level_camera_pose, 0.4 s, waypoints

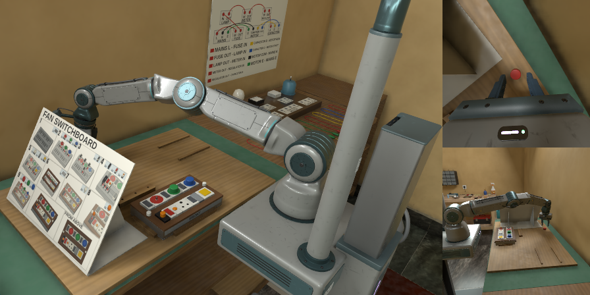R -423 689 1093, -20 98 -7, -31 1 95, 44. Base. Camera 1578, 5 48 87, 99 -10 0
R394672523480598493469501595044 B500500500

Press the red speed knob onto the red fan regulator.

R394682523480598493469501595044
